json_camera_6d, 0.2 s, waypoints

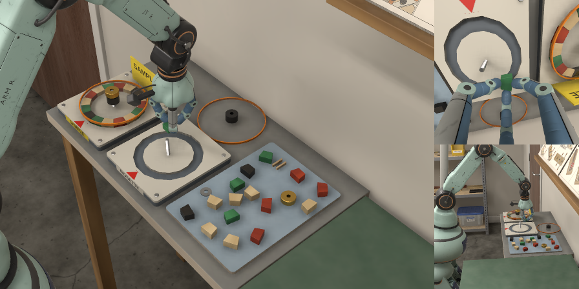R -94 -50 1399, -3 64 77, -2 -77 64, 16, tips 0 -19 146, 15 9 146, -10 6 144. Base. Camera 1002, -1 -72 -69
{"arm": {"position": [-0.094, -0.050, 1.399], "rotation": [-0.999, -0.003, -0.040, -0.023, -0.771, 0.636], "gripper": 0.016, "thumb": [0.000, -0.019, 0.146], "index": [0.015, 0.009, 0.146], "middle": [-0.010, 0.006, 0.144]}, "base": [0.000, 0.000, 0.000]}

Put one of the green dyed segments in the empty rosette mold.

{"arm": {"position": [-0.115, -0.050, 1.417], "rotation": [-0.986, -0.156, 0.065, 0.163, -0.769, 0.619], "gripper": 0.001, "thumb": [0.000, -0.015, 0.144], "index": [0.012, 0.004, 0.143], "middle": [-0.010, 0.005, 0.143]}, "base": [0.000, 0.000, 0.000]}
